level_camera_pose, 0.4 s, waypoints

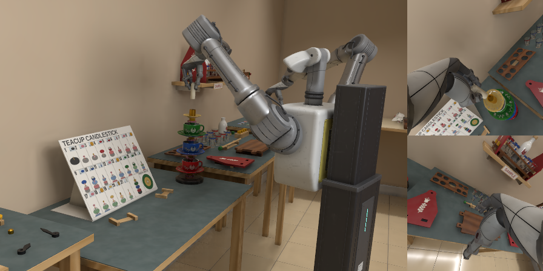R 366 239 2116, 0 100 0, -76 0 65, 104, tips 9 -10 133, 25 112 135, 7 113 135, -11 113 131. L -42 130 1862, 4 100 -1, 76 -3 -65, 13, tips 16 -34 134, 26 -62 135, 7 -63 135, -12 -46 60. Base. Camera 570, 1 19 98, 100 -5 0
R591560779500600500424500565104t500500500i500500500m500500500r500500500 L490532715504600499576497435013t500500500i500500500m500500500r500500500 B500500500

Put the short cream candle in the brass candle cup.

L490538716504600500576497435000t499488497i497509497m500504499r500500501
